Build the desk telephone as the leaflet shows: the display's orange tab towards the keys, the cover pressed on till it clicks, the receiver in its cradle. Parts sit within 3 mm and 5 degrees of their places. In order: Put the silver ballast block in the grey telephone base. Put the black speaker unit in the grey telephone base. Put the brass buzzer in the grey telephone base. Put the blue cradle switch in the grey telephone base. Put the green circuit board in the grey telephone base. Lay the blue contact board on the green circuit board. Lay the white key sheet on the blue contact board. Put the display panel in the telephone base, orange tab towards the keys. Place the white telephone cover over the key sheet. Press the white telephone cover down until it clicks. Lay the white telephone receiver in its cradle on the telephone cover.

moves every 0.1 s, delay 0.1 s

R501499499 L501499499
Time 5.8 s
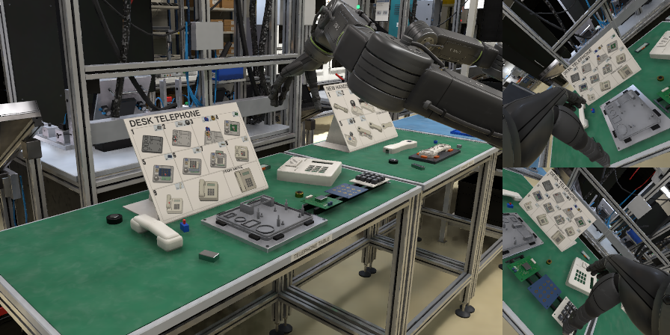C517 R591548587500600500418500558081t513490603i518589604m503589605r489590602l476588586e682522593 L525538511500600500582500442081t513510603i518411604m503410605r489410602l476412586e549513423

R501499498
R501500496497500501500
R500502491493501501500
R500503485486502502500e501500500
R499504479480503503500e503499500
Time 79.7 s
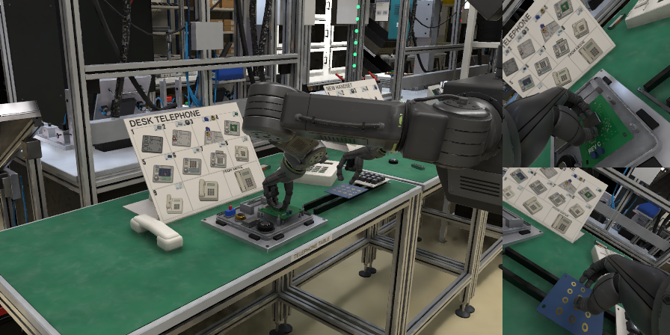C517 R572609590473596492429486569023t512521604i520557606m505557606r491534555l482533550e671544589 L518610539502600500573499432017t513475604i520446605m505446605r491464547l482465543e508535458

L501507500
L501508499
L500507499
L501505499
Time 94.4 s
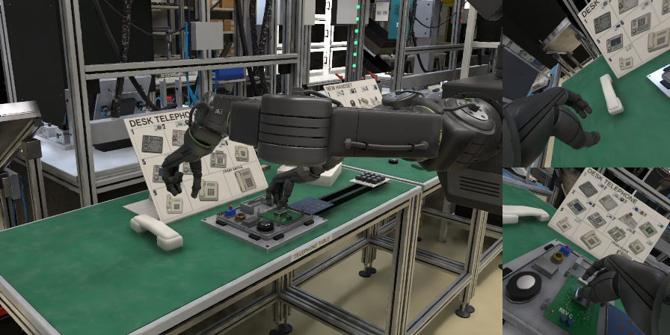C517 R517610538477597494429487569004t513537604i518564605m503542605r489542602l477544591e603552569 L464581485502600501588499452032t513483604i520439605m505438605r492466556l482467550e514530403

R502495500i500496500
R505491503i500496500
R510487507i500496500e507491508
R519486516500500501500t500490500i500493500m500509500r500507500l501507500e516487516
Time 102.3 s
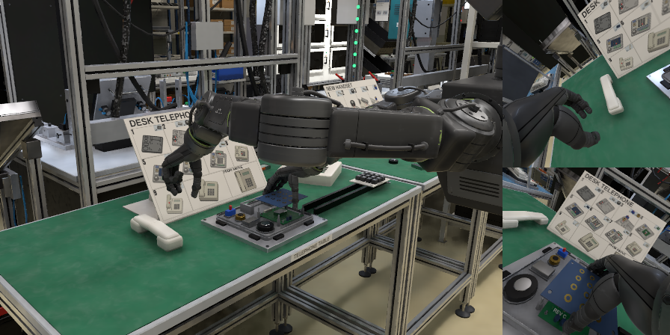C517 R518607538476597493428487568081t512489603i518590604m503588605r490589602l476584588e605550571 L464581485502600501588499452032t513483604i520439605m505438605r492466556l482467550e514530403

R500508499
R501505500
hold
hold
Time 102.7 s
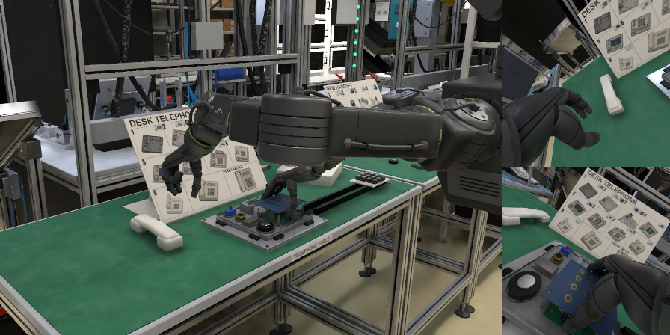C517 R518610538476597493428487568081t512489603i518590604m503588605r490589602l476584588e604551570 L464581485502600501588499452032t513483604i520439605m505438605r492466556l482467550e514530403

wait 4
Rt500503501m501498501
hold
hold
R502500500
R502502499501500500500
R503504499
R502506499
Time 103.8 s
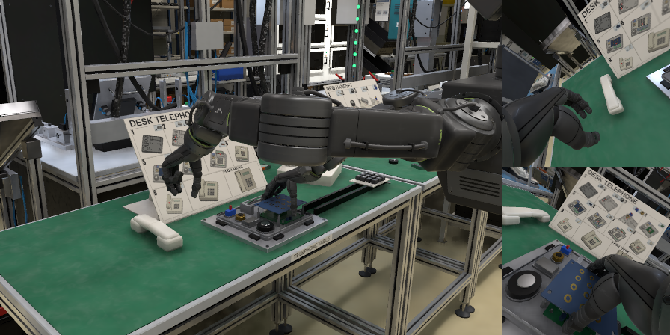C517 R518610538476597493428487568081t513489603i518590604m504588606r490589602l476584588e604551570 L464581485502600501588499452032t513483604i520439605m505438605r492466556l482467550e514530403

R502508500
R502509500
R502508500
R502506500
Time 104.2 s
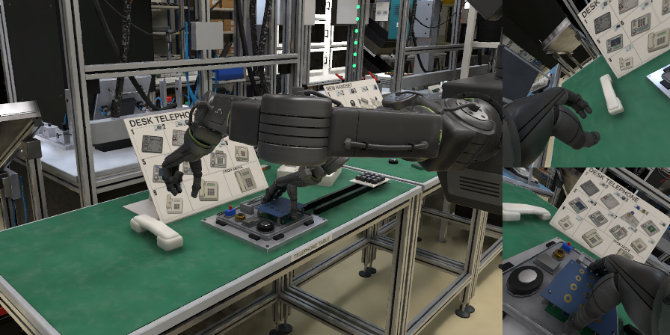C517 R518613538476597494428487568081t513489603i518590604m504588606r490589602l476584588e604553570 L464581485502600501588499452032t513483604i520439605m505438605r492466556l482467550e514530403

hold
hold
hold
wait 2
R501499500t500502501i500499500m500499500
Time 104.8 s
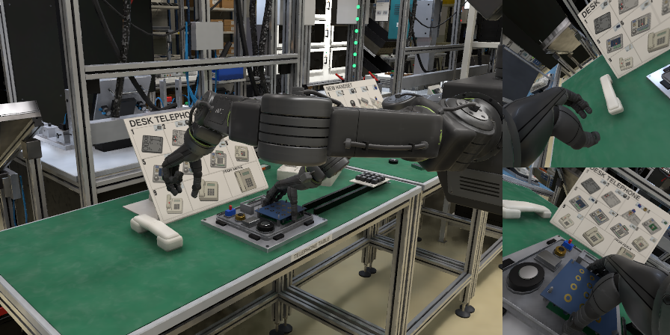C517 R518614538476597494428487568081t513487602i518590604m503588606r490589602l476584588e604554570 L464581485502600501588499452032t513483604i520439605m505438605r492466556l482467550e514530403

Rt499500500i499500500m499500500
R501498500t500499499i500501499m500501500r500501500l500501500
R501498500t500499499i500502499m500502500r500502499l500502499
R501497500t500498498i500503498m501503499r500503499
Rt498498498i500503498m500503498r500504498l500503498
R502496500t497497498m500503498r500504498l500503498
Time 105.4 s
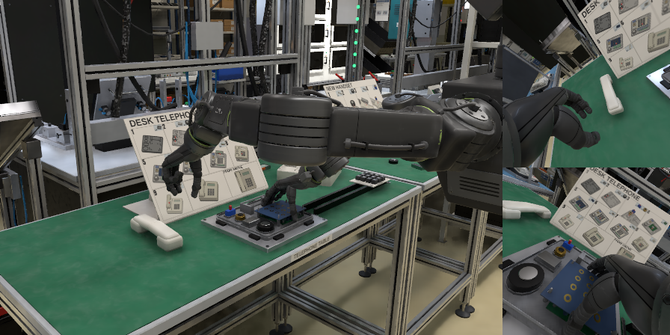C517 R518614538476597494428487568081t512485601i518592602m504590605r490591602l476586587e604553570 L464581485502600501588499452032t513483604i520439605m505438605r492466556l482467550e514530403

R502494500t499497499
R502491500t502498500i500501500m500503499r500502499l499504498
R501488500i500501500m500503499l499507495
R501486500r500501499l500506496
